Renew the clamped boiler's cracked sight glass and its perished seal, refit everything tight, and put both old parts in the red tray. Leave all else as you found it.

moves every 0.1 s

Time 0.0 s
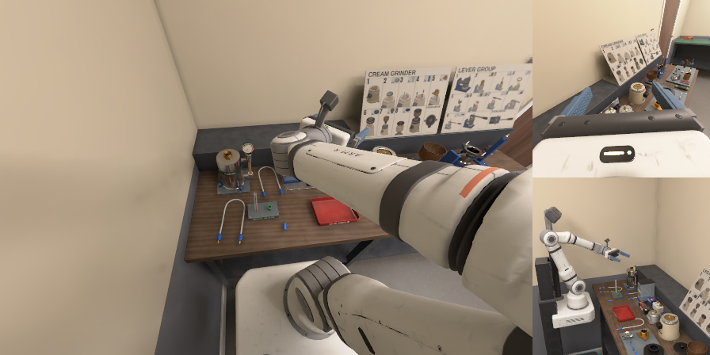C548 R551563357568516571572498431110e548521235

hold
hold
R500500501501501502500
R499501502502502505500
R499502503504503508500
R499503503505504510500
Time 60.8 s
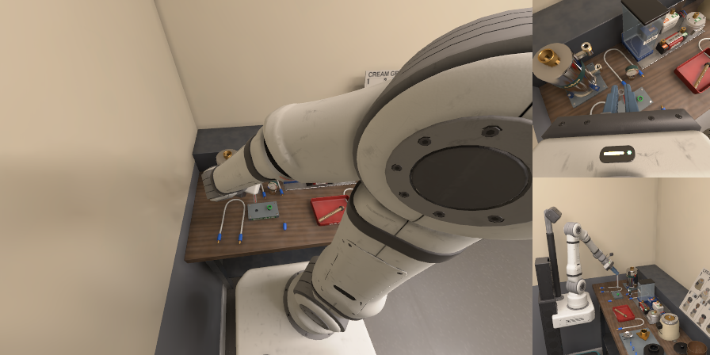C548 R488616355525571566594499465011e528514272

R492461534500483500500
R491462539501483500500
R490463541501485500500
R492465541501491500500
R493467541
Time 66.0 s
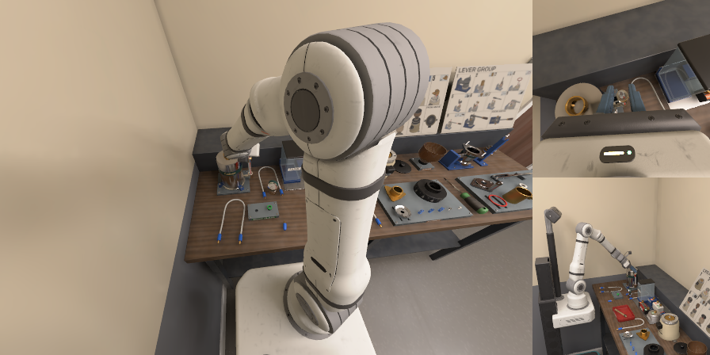C548 R481618393508571570599500489026e518517290

R511487481500509500503
R517501469500513500500
R522514459500517500504
R524522456500519500500
R524528457499519500500
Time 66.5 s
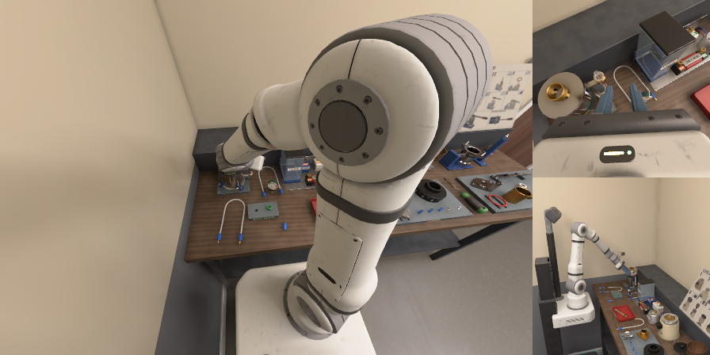C548 R491620375525570567593500464030e520515283

R523532459499519500500
R522535461499520499503
R519538464499520499500
R516540470499518500500
R512536478499515500500
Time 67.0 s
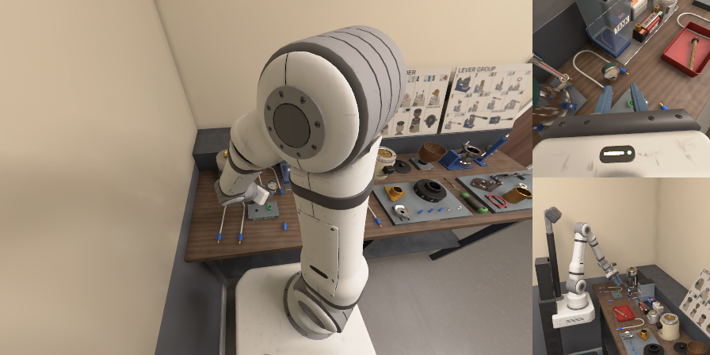C548 R501639355547570553575499434033e510518289

R508529486500512500500
R504520493500508500500
R501511498499504500500
R500505499
R500501500
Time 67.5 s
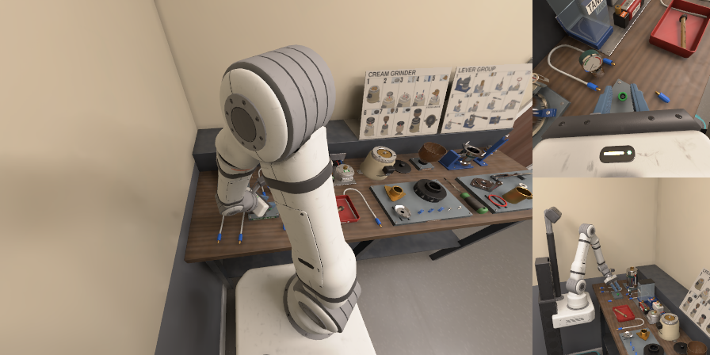C548 R504649351554571546566499425033e502522296

R500500500500500500500
hold
hold
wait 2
R500509500
R500517500501499500497
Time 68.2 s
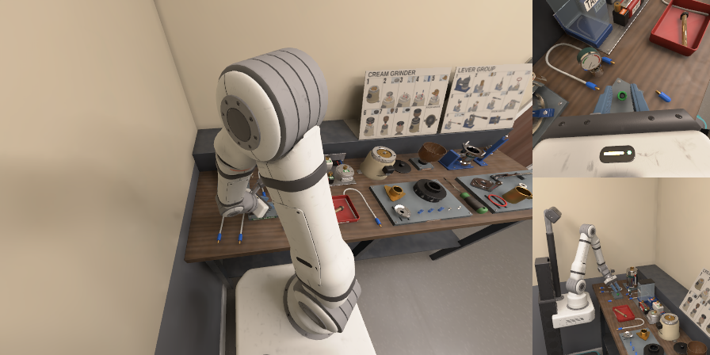C548 R504651351554570547566499425033e500523298

R500516500
R500510499
R501505499
hold
hold
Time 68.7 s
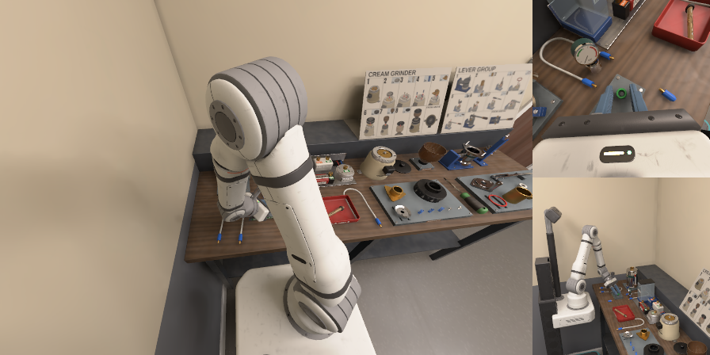C548 R504656351553570547567500426030e496526301

R500499500500500500492
hold
R500500500500500500492
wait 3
R500500500500500500492
hold
hold
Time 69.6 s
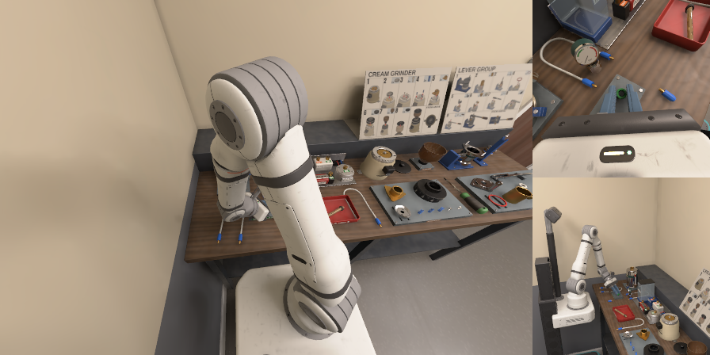C548 R504655351553570547567500426019e496526301

R500493500
R499485502500499500500
R495473509500493500500
R490463519500486500500
R486459528500483500500
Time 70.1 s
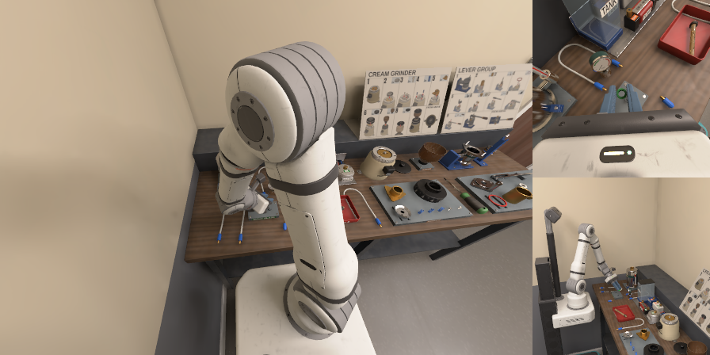C548 R501644355548570553574499433019e506520294

R482459534500482500500
R479461539501481500500
R479463540501480500500
R478465540501480500500
R477466541501481500500
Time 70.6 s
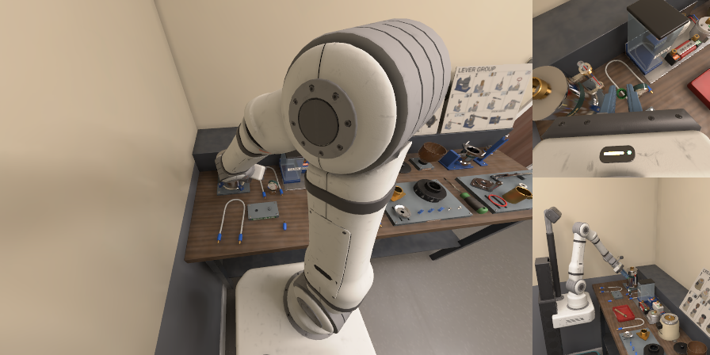C548 R491624376527570566593499463019e518516286

R478471539500482500500
R481476534500484500500
R486485526501488500500
R490494518501492500500
R494502509
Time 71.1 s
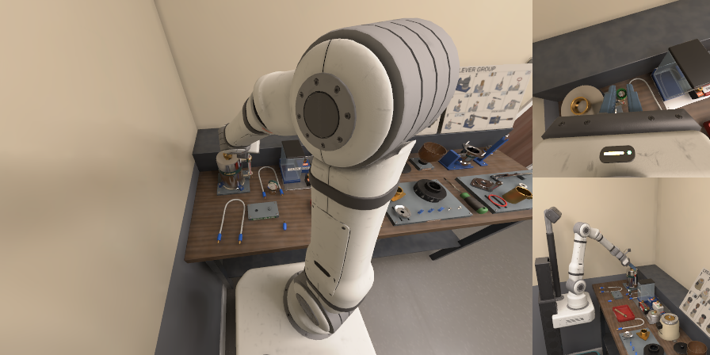C548 R482614392509570570599499488019e519516288

R498506502500499500500
R500505499
hold
hold
hold
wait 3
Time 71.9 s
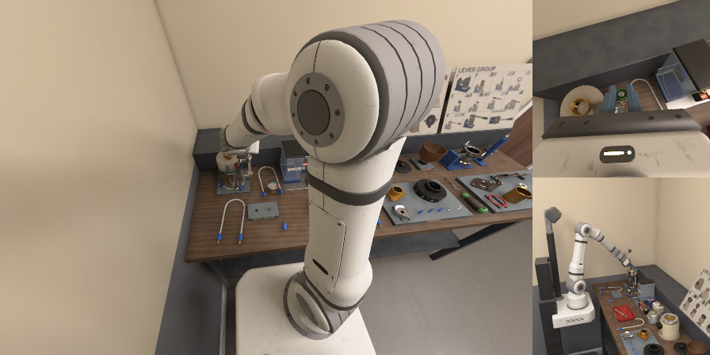C548 R481615393509570571599499489019e518517289

R500502501500499500500
R500505501
R500508500
R499509500
R499510500
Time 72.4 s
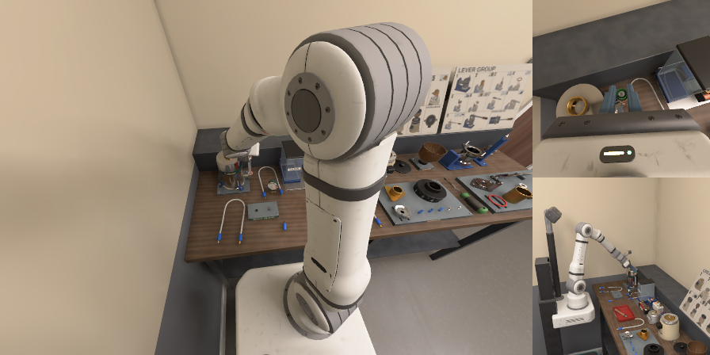C548 R481619393508570571599499490019e517517291

R500511500
R500512500
R500512500
hold
R501506500
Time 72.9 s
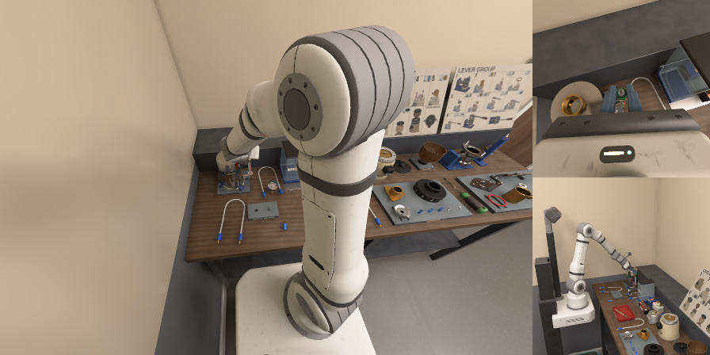C548 R481622393508569571599499490019e515518293

hold
R501506500498500500500
hold
hold
R501504500
R501502500499500500513
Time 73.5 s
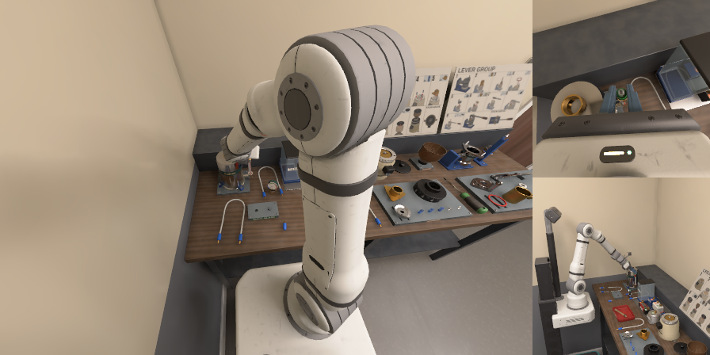C548 R481622393508570571599500490019e516518293

R501501500
R501501500499500500500
R500501500
hold
hold
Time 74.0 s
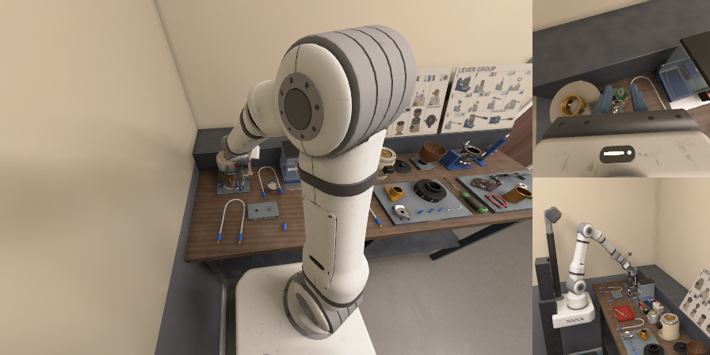C548 R481622393508571570599499490032e516518293

hold
hold
R500490500
R501481500499501500503
R505478497497506503500
R509480494495511505504
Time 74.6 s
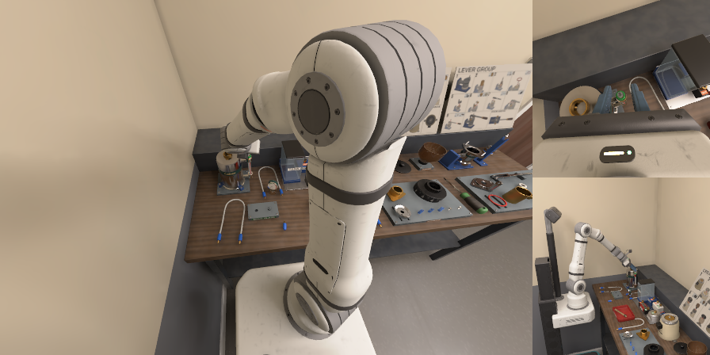C548 R483615392510573568599502483038e518517289

R513483492494513506500
R516484490493514507500
R518486489493515507500
R519488489493516507505
R520492488493515507500
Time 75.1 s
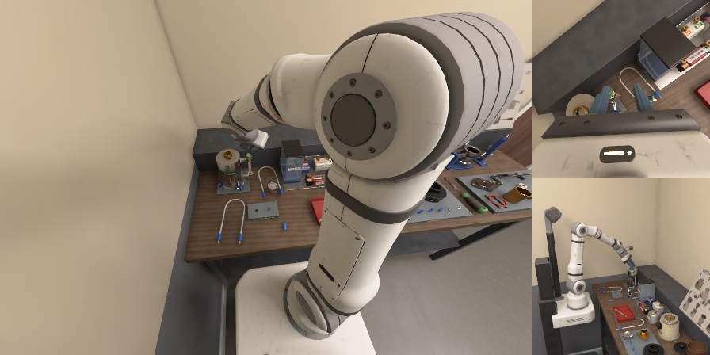C548 R492607387517582554589510456043e524515283

R522496487493515507504
R521501486493515506500
R520507487492515506500
R517514489492515507500
R515518491493515507505
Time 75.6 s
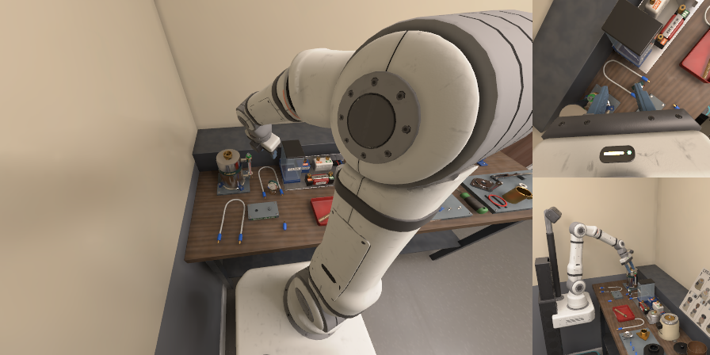C548 R502611380518591537572513432051e526514281

R512521492493515506500
R509523493493515506503
R507524494493515507500
R505524494493515507503
R504524495493515507500
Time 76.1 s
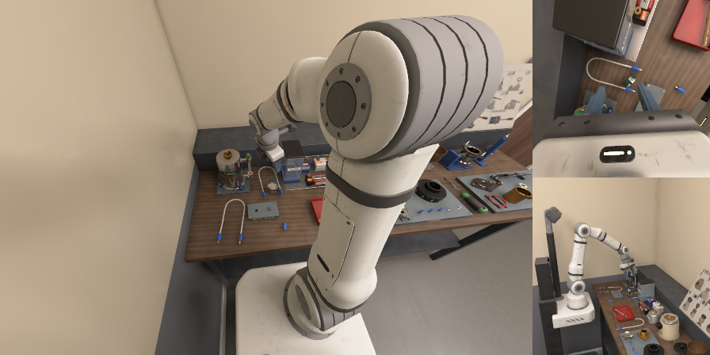C548 R507623376514597520548511413058e525516288

R503524496493515507503
R501524497493515507500
R500524497493514507503
R500524498493514506500
R500522498494513506500
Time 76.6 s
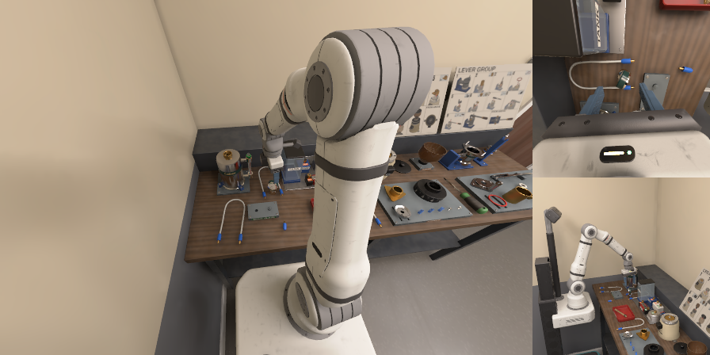C548 R507637374506600504521503402064e523519300

R499518498495511505500
R499513498496509504500
R500508499497505503500
R500504500499503501503
hold
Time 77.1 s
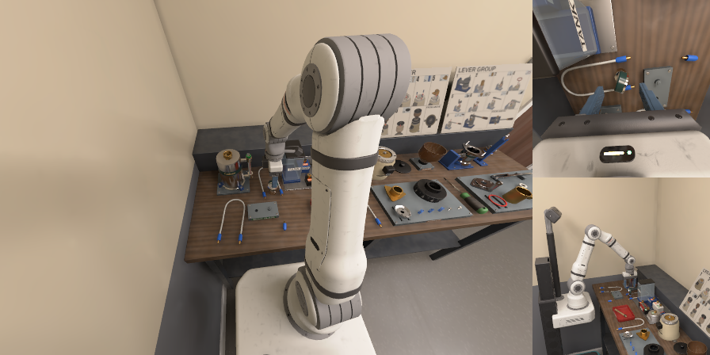C548 R507642374500600499509499400066e523521306

R500501500500500500500
R500500500
R500500500
hold
hold
hold
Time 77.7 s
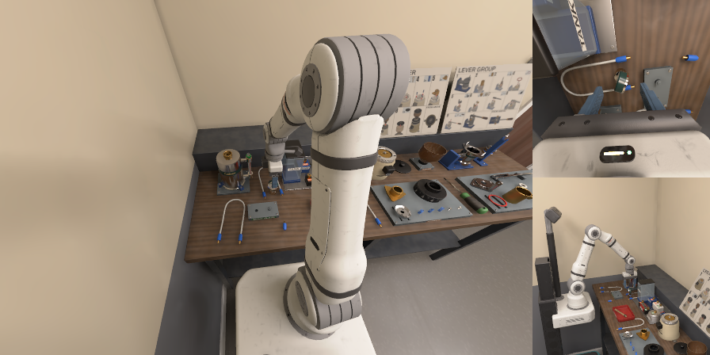C548 R507642374500600499509499400067e523521306

R500509500500500500494
R500518500500501500489
R500525501501501500500
R500527500501501501494
R500525500
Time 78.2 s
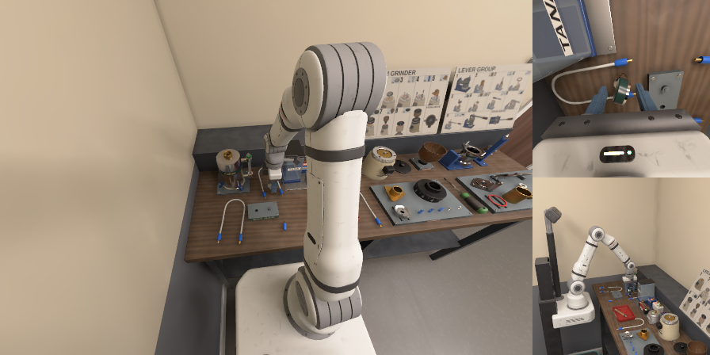C548 R507654374499600499508499400051e522524312

R501521500
R500514500
R500508500
R500503500
hold
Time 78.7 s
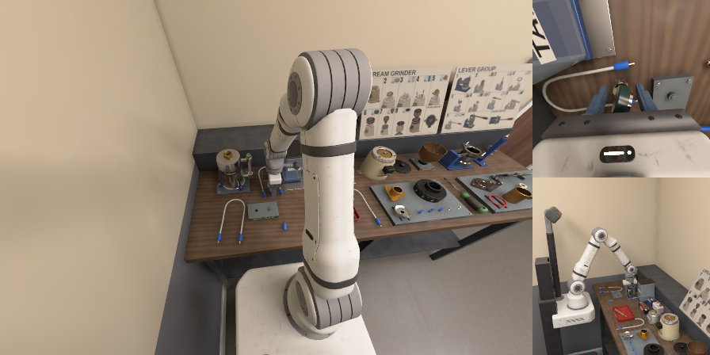C548 R507659374499600499508499400051e521527317

R500500500
R500500500500500500460
R500500500500500500460
R500500500500500500460
R500500500500500500460
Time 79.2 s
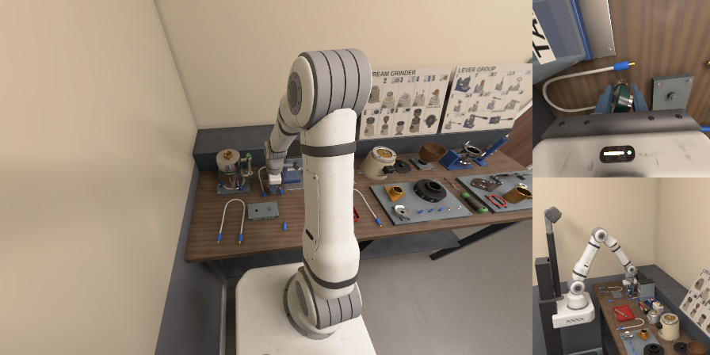C548 R507659374499600500508500400031e520527317

hold
hold
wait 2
R500494500
R500486500
R499472500500495500500
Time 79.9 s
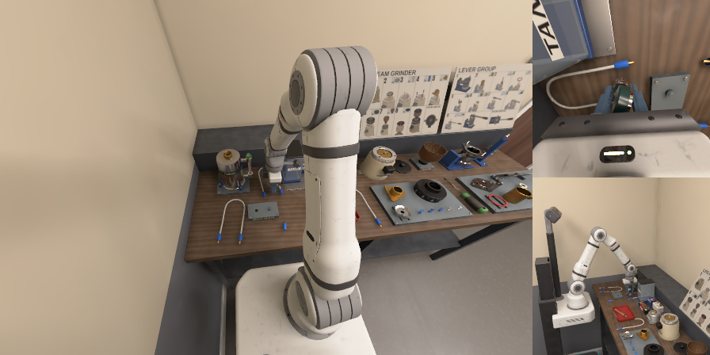C548 R507655374499600499508499400031e521526315

R497459501500489500500
R494451503500485499500
R490448506500484500500
R485449510500484500500
R481452513500484500500
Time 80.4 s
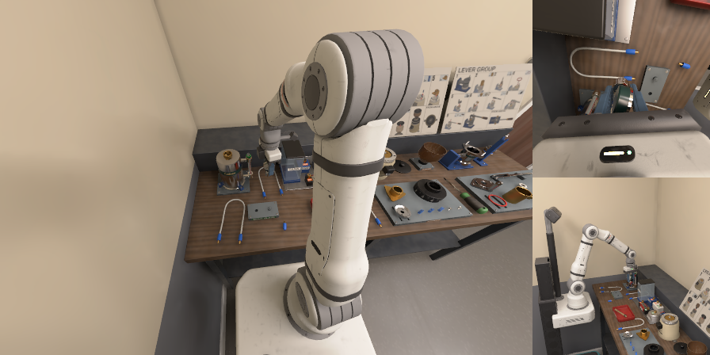C548 R501629378500600500536500407031e523519302

R475456517500484500500
R470461520500484500500
R467469522500485500500
R467478522500487500500
R473490518500490501500
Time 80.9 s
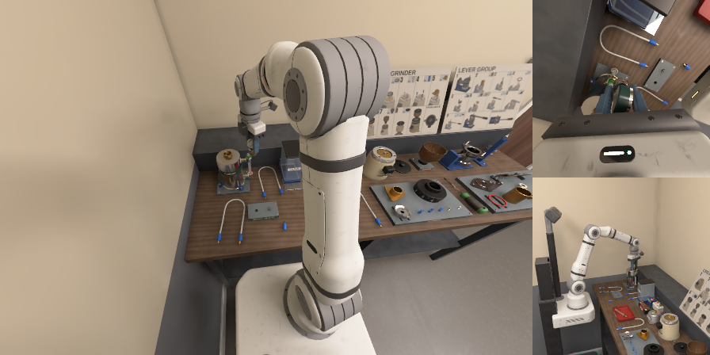C548 R485612389501600499560499420031e518521305

R481500512500492501500
R491503506501493500500
R497504502501493500500
R500503500500493501500
R501503500500494500500
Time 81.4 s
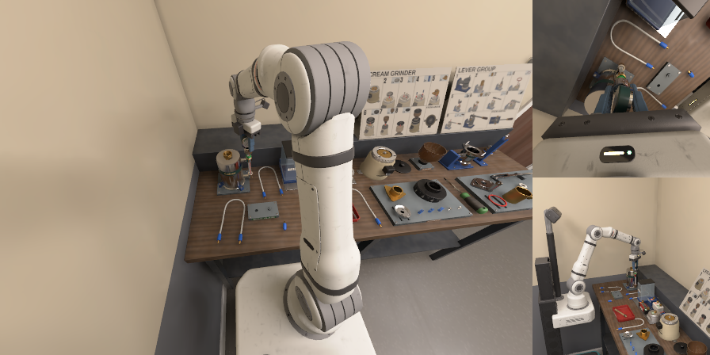C548 R482614391500600499570500429031e515523309

R500502500500496500500
R500501500500497500500
hold
R500500500
hold
hold
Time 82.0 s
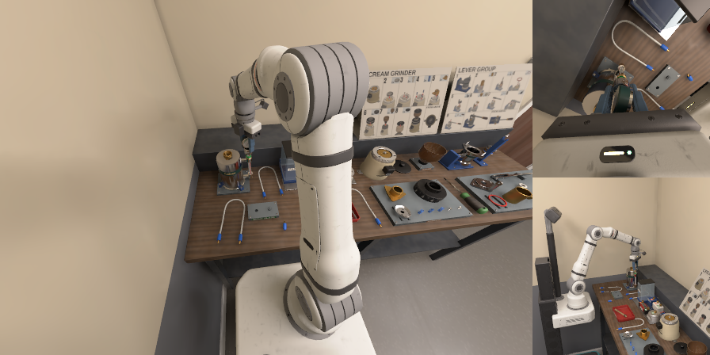C548 R481614391500600499573500431031e515524309

R501507500
R501514500501500500500
R500515500
R500512499
R500506500
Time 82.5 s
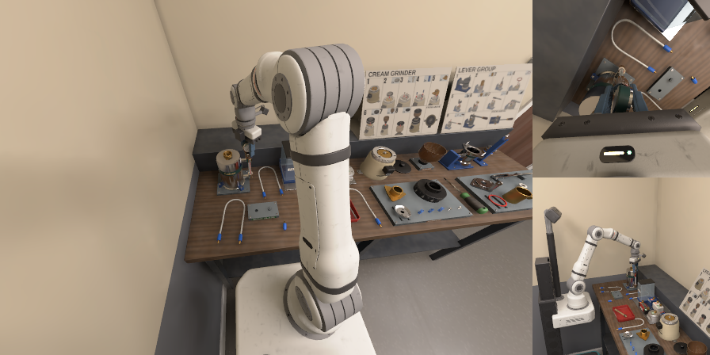C548 R482620391500600500573500431031e515524311

hold
hold
R501501500500523500500
R501501500499546500500
R501501500499554501500
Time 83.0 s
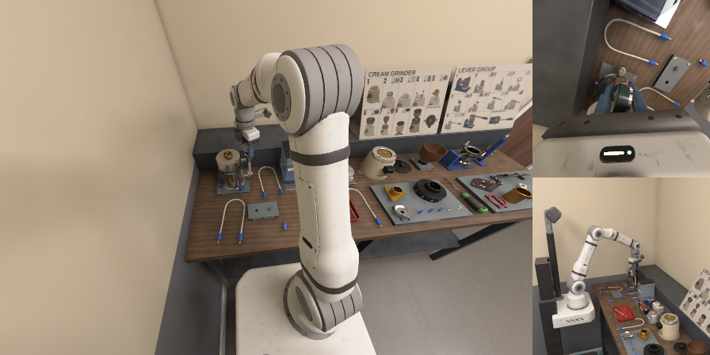C548 R481621391500600500547500412031e514524311

R501501500499555501500
R501501500499556500500
R501501500499556500500
R501501500499556501500
R501501500499556501500
